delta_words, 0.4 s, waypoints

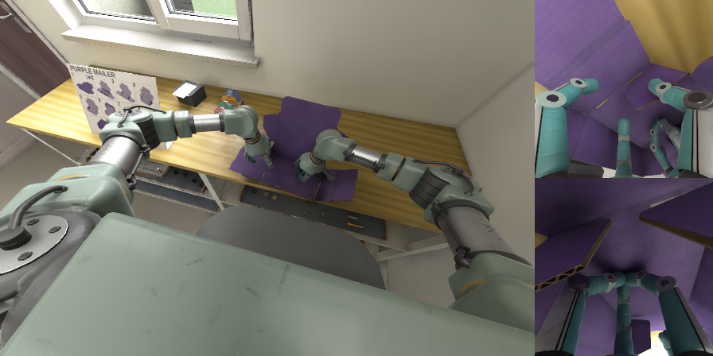R 146 646 408, -19 97 17, -93 -12 -35, 0, tips 0 -6 141, 4 5 142, -8 4 144. L -13 604 455, 25 96 12, 45 -22 87, 74, tips 0 45 147, 39 -23 147, -39 -22 147. Base. Head 15 59. Camera 659, 0 86 51, 100 0 0

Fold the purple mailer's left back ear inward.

R left 4 down 15 near 5 tipnear 1t500498503i499497500m506497497 L right 61 down 15 near 11 tipnear 8 ccw 14 tipright 1 close 1t500499499i498501500m500500500 B500500500 E499500
